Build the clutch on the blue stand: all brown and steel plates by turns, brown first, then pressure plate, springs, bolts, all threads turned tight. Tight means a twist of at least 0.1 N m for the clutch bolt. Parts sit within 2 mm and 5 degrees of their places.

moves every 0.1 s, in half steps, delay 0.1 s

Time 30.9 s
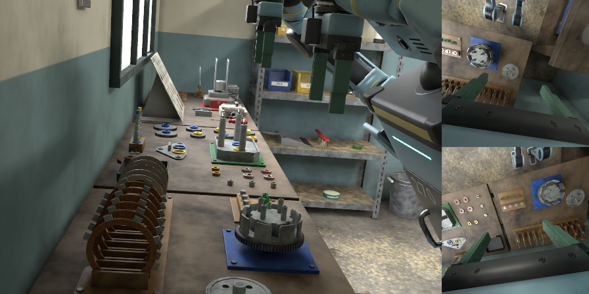C513 R524519534500600500505500400110e558500593 L539525438500600499505499400110e566500373

hold
B500499500
B499496501
B497492503
B495488505
B494484506
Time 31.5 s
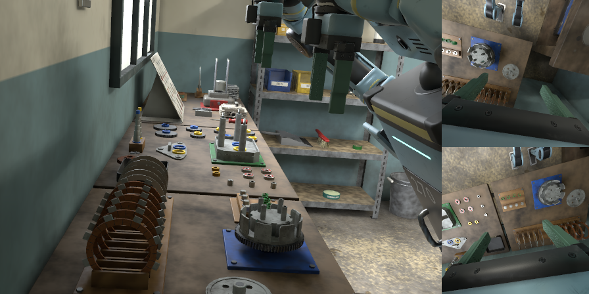C513 R524519535500600500506500400110e558500594 L539525439500600499505499400110e567500374

B493481507
B492478509
B491474510
B490471511
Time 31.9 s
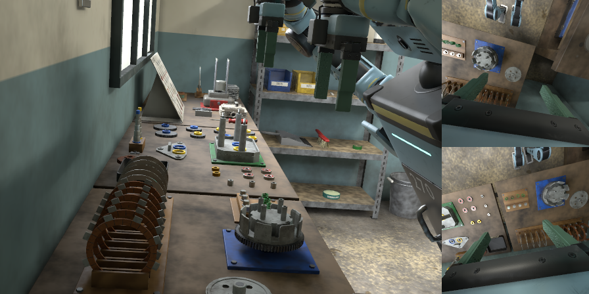C513 R526519540500600500508500400110e559500600 L543525445500600499508499400110e572500381

B489469512
B488466513
B487464514
B486463514
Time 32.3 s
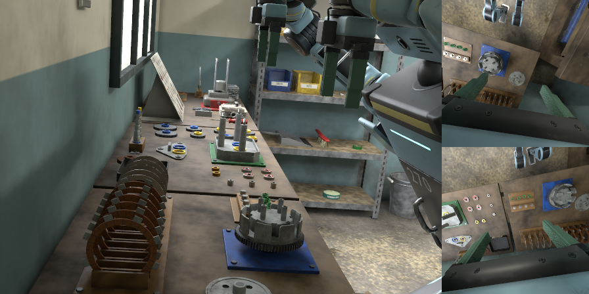C513 R528519550500600500511500401110e558500611 L548525456500600499511499401110e579500392

B486462515
B486461515
B487461515
B487461515
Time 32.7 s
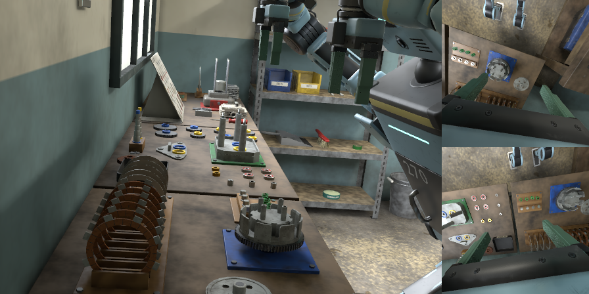C513 R530519562500600500516500401110e558500624 L555525468500600499516499401110e589500406

B486461515
B486462514
B487464514
B488466513
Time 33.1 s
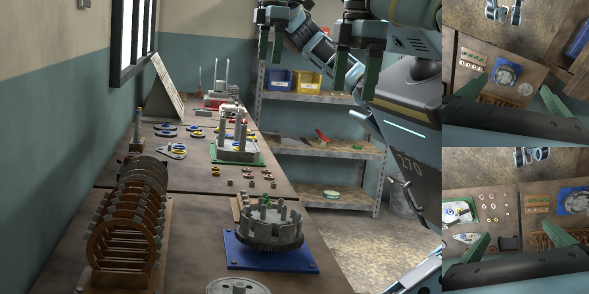C513 R532519574500600500520500402110e557500638 L561525482500600499520499402110e597500421

B488467513
B489470512
B490472511
B491475509
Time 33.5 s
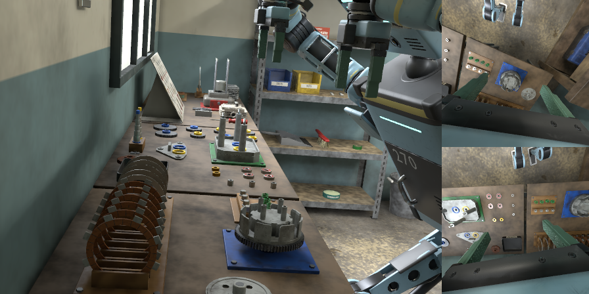C513 R533519584500600500524500403110e555500649 L565525493500600499524499403110e604500434

B492479508
B494483507
B495486506
B496489504
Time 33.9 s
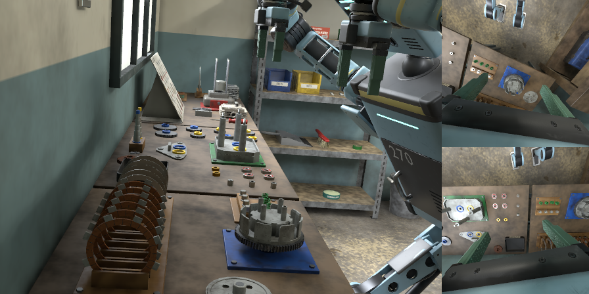C513 R533519591500600500526500403110e554500656 L568525501500600499526499403110e608500443

B498493502
hold
hold
hold
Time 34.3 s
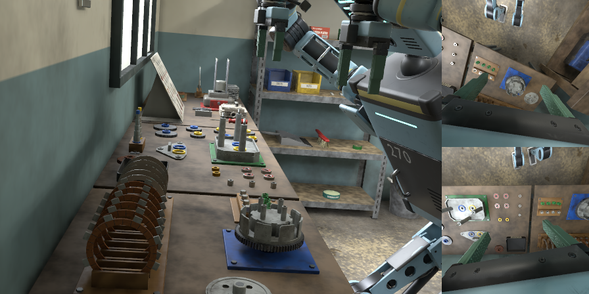C513 R533519594500600500527500404110e553500659 L568525504500600499527499404110e609500446

hold
hold
hold
hold
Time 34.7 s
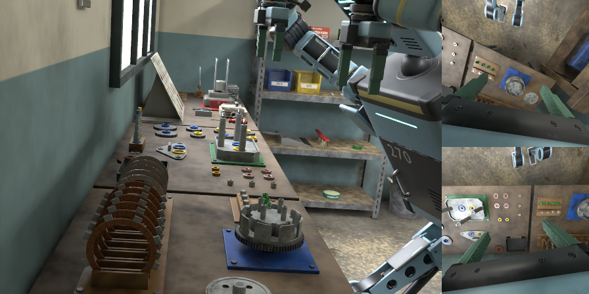C513 R533519593500600500527500404110e553500659 L568525504500600499527499404110e609500446

hold
L494502501501500502500
L481506502503502505500
L463510502504502509500
L444516502507504515500
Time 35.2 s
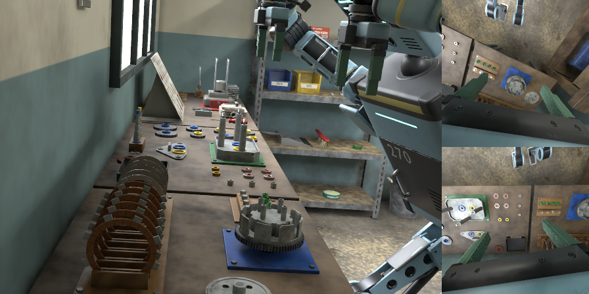C513 R533519593500600500527500404110e553500659 L567525504499600500527500404110e609500446

L424522502507504521500e473532499
L408528501507504525500e469540499
L395532496506506528500e467546500
L386532491506508532500e469550499
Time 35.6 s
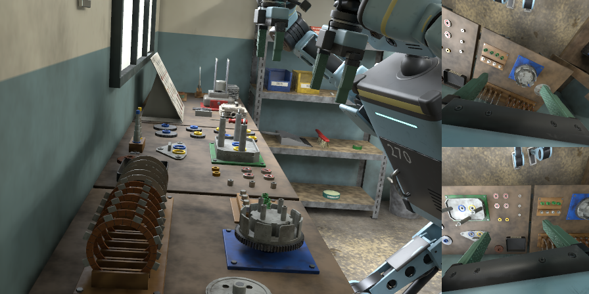C513 R533519593500600500527500404110e553500659 L551530504485599505523508403110e603506446

L380536488505508535500e467558500
L376538480502506537500e471564498
L377542473497506537500e473568499
L384542468493506536500e478566499
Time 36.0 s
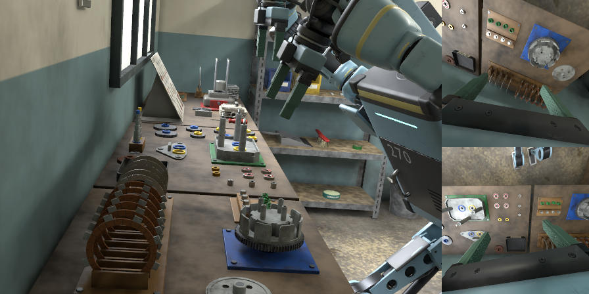C513 R533519593500600500527500404110e553500659 L526538501463592509515516402110e596518446

Re503496501 L395542465490504535500e479566503
L405540462487504533500e484562503
L418542461487504528500e486560504
L432534463487502524500e491552504
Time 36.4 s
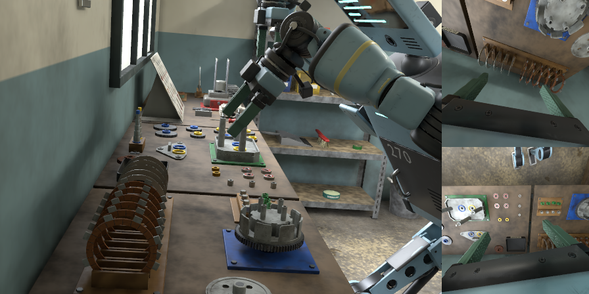C513 R533519593500600500527500404110e554500659 L504548493442581505508511401110e592532446

L447532467487502519500e495544503
L462526476488502517500e496536502
L475518483490500511500e500524500
L487508491494500507500e500512500
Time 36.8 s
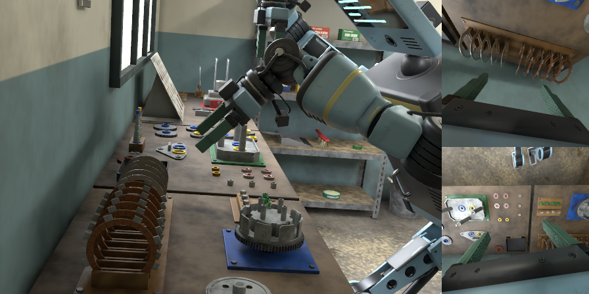C513 R533519593500600500527500404110e554500659 L492555486431573499505502400110e590542447

L494504496
hold
hold
R499500503 L500502500500500500460
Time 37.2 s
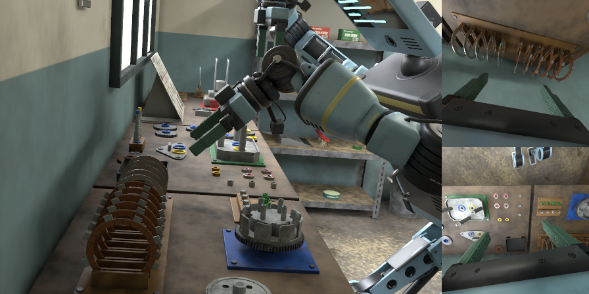C513 R533519593500600500527500404110e554500659 L490556485429571497504500400110e590543447

R491500519 L493516499499500498460
R483500539e513504527 L483534497499500498460
R471502562e526498541 L471558498499498498460
R467500572e532496545 L461574496497498499460
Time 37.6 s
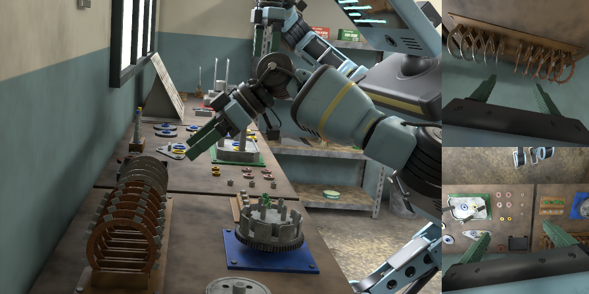C513 R530519599500600500527500404110e555501661 L488561485430571496504499400070e589545448

R473500561e525500535 L456574496497498499461
R483500539e517500523 L455562494
R491500519 L465542496
L479526497
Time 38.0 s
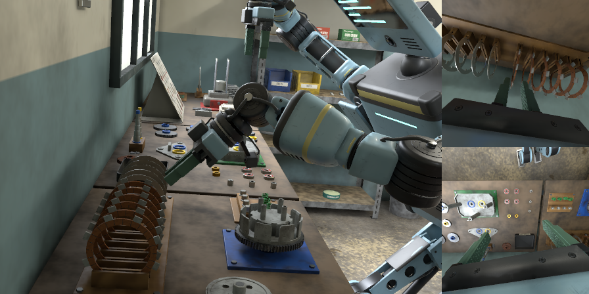C513 R525519610500600500527500404110e560500669 L479576484431572495506498400024e586551453

L491510500
L496504500
hold
hold
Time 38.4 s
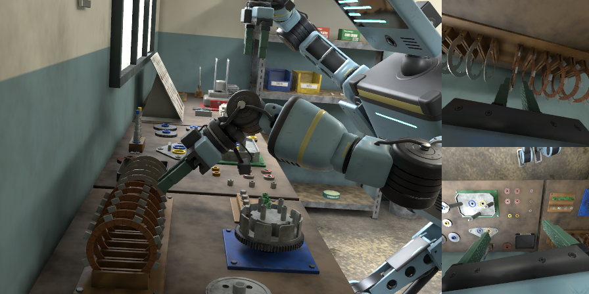C513 R525519611500600500527500404110e560500669 L477578483430572495506498400024e584552455

hold
L492508502
L486516502
L484518503
L487514501
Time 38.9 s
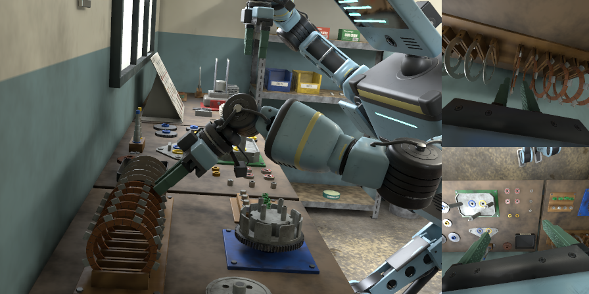C513 R525519611500600500527500404110e560500669 L475580484431572495505498400024e583553457

L492508502
hold
hold
L500500500500500500476
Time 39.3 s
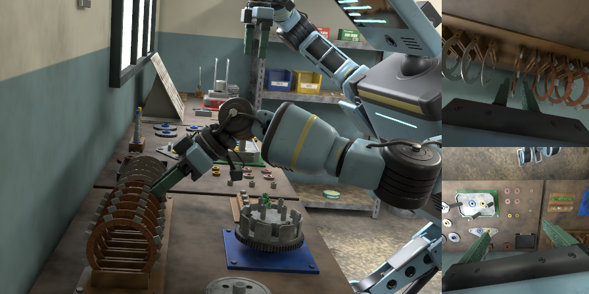C513 R525519610500600500527500404110e560500669 L473582484431572495506498400024e582553458

hold
hold
hold
L500496500
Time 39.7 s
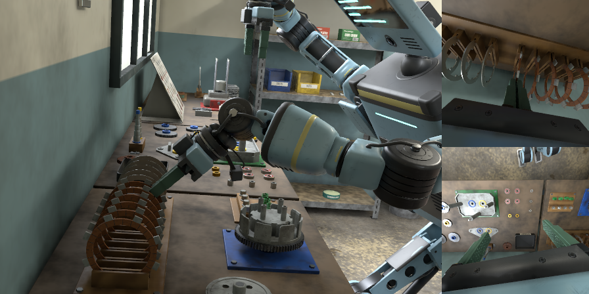C513 R525519610500600500527500404110e560500669 L473582484431572495506498400002e582553458

L500476500
L504454500502500499500
L525440497512500497500
L548440493524502495500
